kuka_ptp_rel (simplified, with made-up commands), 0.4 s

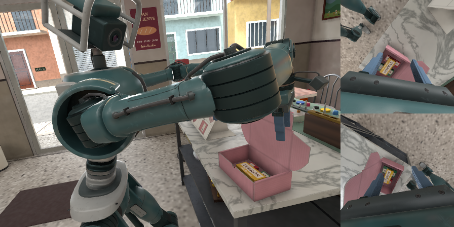R joints 107 37 -98 90 -82 88 -84, 525 -172 287, 14 1 -99, -68 -73 -10, 73. L joints 93 35 -87 98 -87 100 5, 462 151 237, -3 8 -100, 85 53 2, 73. Torso joints 445. Base. Camera 186 -651 530, 6 95 -30, 99 -10 -11

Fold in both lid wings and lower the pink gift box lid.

R: PTP_REL {A1 0.02, A2 0.09, A3 0.01, A4 0.11, A5 0.00, A6 -0.01, A7 0.02}
L: PTP_REL {A1 0.03, A2 -0.02, A3 0.01, A4 0.07, A5 0.01, A6 0.02, A7 0.09}
SET_base({forward 13.0, left -39.6, turn_left 6.06})
